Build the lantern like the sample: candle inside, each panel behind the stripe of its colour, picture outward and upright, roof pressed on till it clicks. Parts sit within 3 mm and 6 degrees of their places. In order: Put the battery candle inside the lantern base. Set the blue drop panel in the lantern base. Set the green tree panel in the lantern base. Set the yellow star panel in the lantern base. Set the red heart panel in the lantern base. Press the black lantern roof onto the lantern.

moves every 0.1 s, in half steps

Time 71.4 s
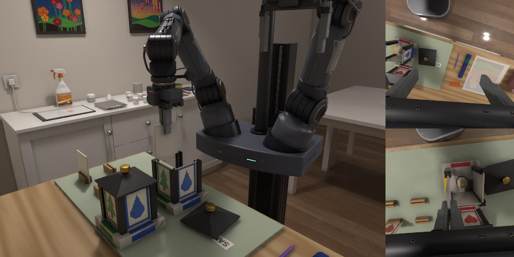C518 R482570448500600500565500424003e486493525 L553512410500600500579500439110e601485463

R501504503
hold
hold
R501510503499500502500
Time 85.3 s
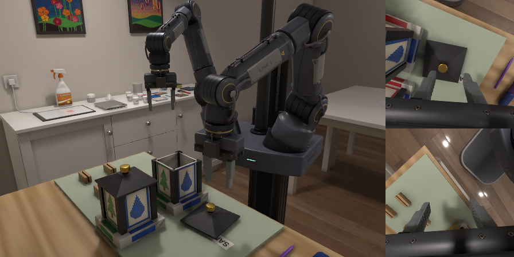C518 R472568509500600500599500514070e499483578 L515593412500600500584500445048e575499447

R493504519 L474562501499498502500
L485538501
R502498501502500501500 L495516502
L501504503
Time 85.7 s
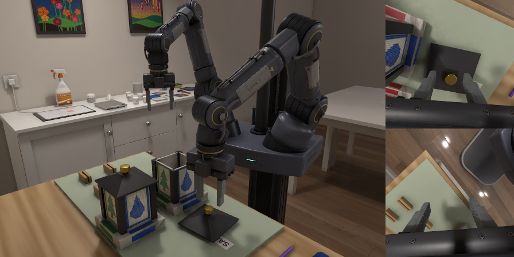C518 R471568511500600500599500513070e500482579 L511604412500600500584500446048e570504445

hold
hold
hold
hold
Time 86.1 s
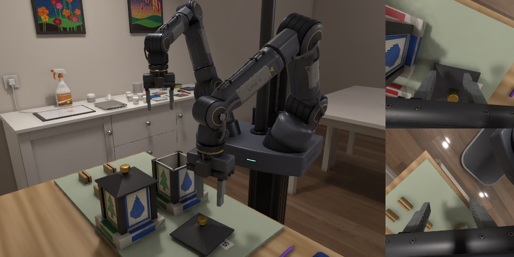C518 R471568511500600500599500513070e500482579 L511604412500600500584500446048e570504445

hold
R504498501 L502496501
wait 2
R502500501
hold
L500496496
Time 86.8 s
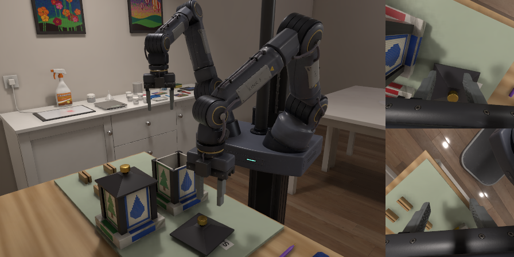C518 R472568511500600500599500513070e500482579 L511603412500600500584500446048e570504445

L496492483
L488492465501500498500
L478492445
L479500443
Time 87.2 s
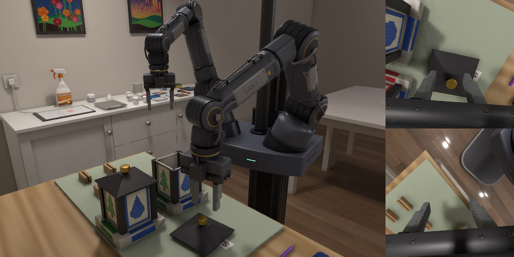C518 R472568511500600500599500513070e500482579 L507602403501600500584500446048e567508442

L484508458
L491510477
L498504493
hold
hold
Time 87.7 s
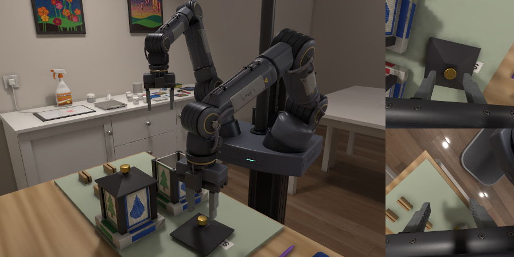C518 R472568511500600500599500513070e500482579 L506604398501600500584500446048e564513440

L502504501499500502500
L502512501
L504522501497500501500
L502530501497500501467
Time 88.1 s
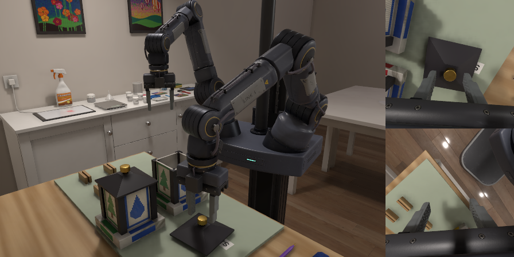C518 R472568511500600500599500513070e500482579 L506606398500600500584500446048e564513439

L502524501500500500500
L502516501
hold
hold
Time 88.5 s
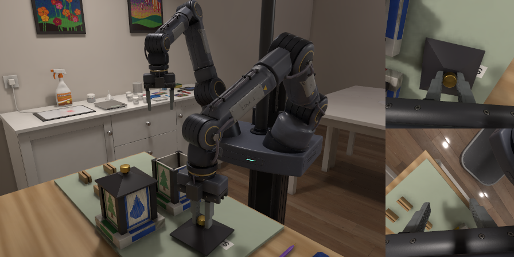C518 R472568511500600500599500513070e500482579 L506610398500600500584500446023e563515438

hold
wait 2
L502486501500500500490
L502470501
L502452501
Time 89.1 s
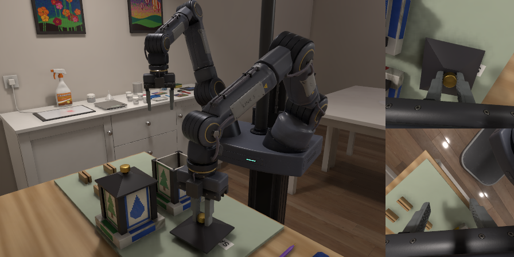C518 R472568511500600500599500513070e500482579 L506608398500600500584500446022e564514439

L501436503
L500420506500502500500
L498408510500504500500
L495406519500506500500
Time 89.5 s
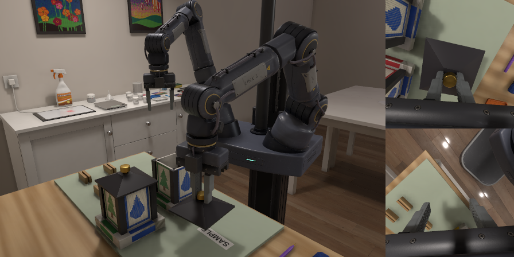C518 R472568511500600500599500513070e500482579 L506591399500600500583500445022e567508443

L488404532500508500500
L481412549500508500500
L476428562500506500500
L470448578500506500500
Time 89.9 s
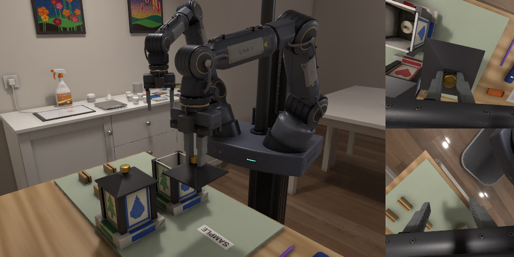C518 R472568511500600500599500513070e500482579 L502573409500600499580500440022e568501449

L466470588500508500500
L462490595502508501500e491486524
L462506593502508501500
L469522582500506500500
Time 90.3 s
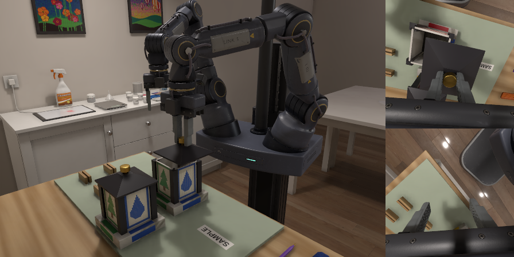C518 R472568511500600500599500513070e500482579 L494570428500600500577500436022e566497456

L471530577500506500500
L480528552
L492520527
L498512510
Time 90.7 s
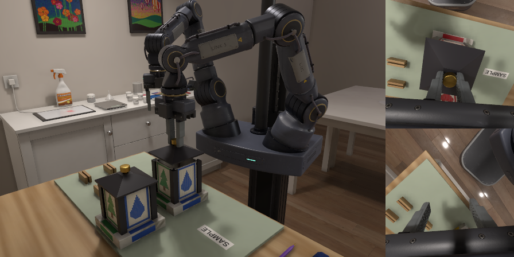C518 R471569511500600500599500513070e500482579 L489576440500600500575500434022e563497459

hold
hold
hold
L504502501498500499500
L503508503
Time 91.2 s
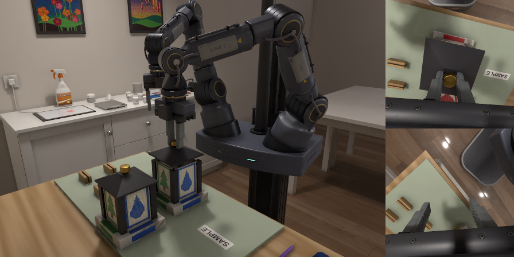C518 R472568511500600500599500513070e500482579 L489577441500600499575500434022e562497459

L501512503497500497500
L502514501
L502514501
L504514500
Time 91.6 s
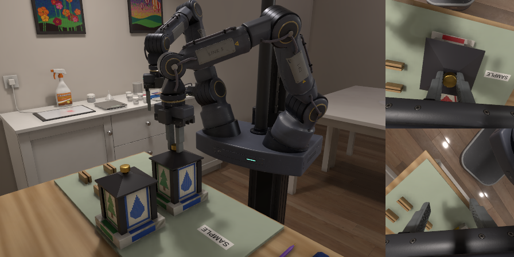C518 R471568511500600500599500513070e500482579 L489580441502600498575497434022e561498459

L502518501
L502524501
L504528501
L504532501
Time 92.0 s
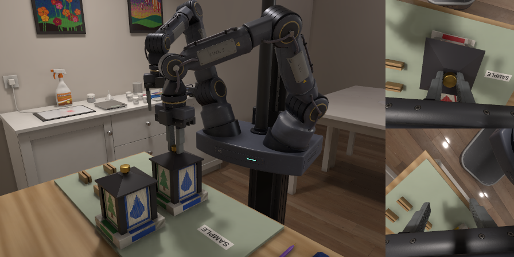C518 R472568511500600500599500513070e499482579 L489581440500600498575498434022e561498459

L501532503
hold
hold
L501520503
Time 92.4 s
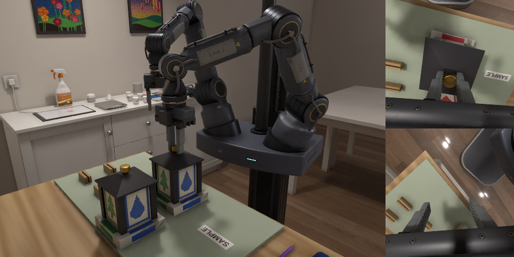C518 R472568511500600500599500513070e499482579 L489581440501600498575498434022e561498459

L501510503
L501502503
L501496503
L501494503
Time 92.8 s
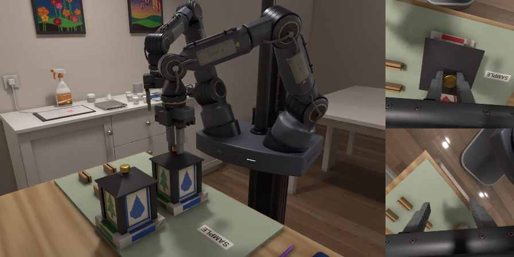C518 R471569511500600500599500513070e500482579 L489581440501600498575498434022e561498459

hold
hold
L502498501
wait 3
L502498501500500500522
hold
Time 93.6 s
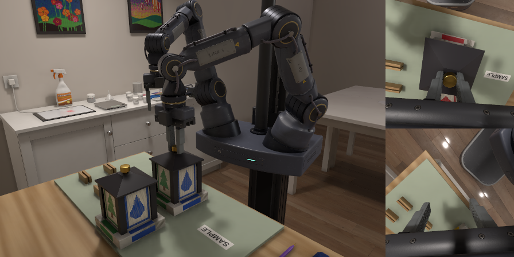C518 R472568511500600500599500513070e500482579 L489581440502600498575498434022e561498459

hold
hold
L504498501
L503486503
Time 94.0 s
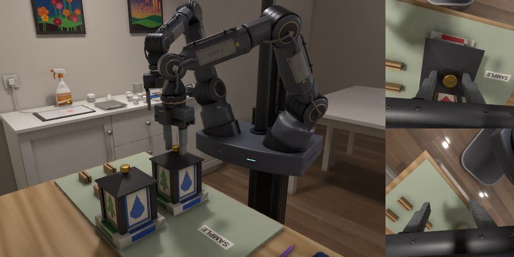C518 R471568511500600500599500513070e500482579 L489581440502600498575498434044e561498459

L501470503501502503526
L506464500
L516468498502500501500
L537468493
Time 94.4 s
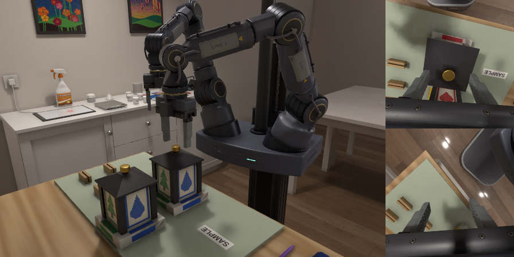C518 R472568511500600500599500513070e500482579 L490574440500600499575499433070e564496460

L564460484
L588456478
L597460477
L602464475
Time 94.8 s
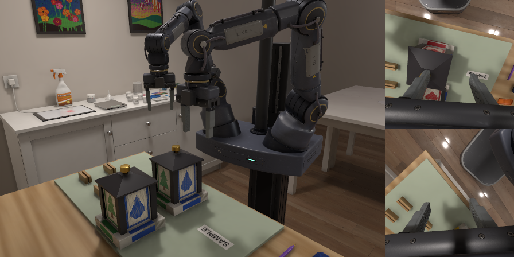C518 R472568511500600500599500513070e500482579 L507566436500600499575499433070e579489461

L602468475500500500500
L604476474
L597488477
L574498481
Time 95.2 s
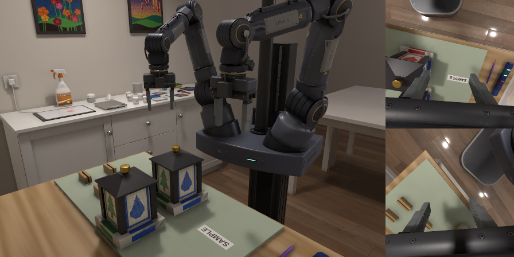C518 R472568511500600500599500513070e500482579 L529561430500600499575500433070e597484464

L549504489
L526506495
L509502499
hold
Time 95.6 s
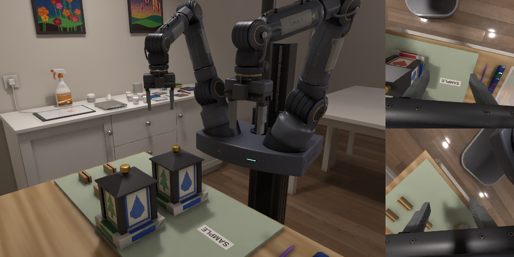C518 R472568511500600500599500513070e500482579 L535562428500600500575500433070e602484465

hold
hold
hold
hold
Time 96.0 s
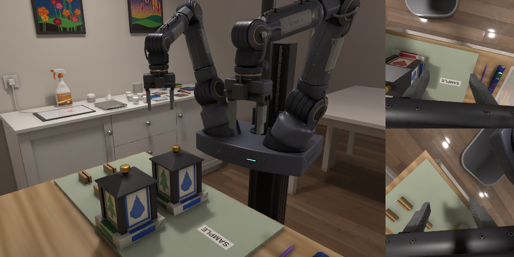C518 R472568511500600500599500513070e500482579 L535562428500600499575499433070e601484465

hold
hold
hold
hold
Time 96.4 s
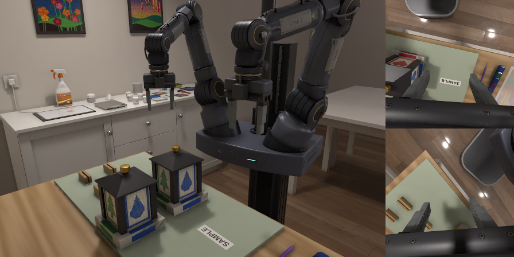C518 R472568511500600500599500513070e500482579 L535562428500600499575499433070e601484465

done
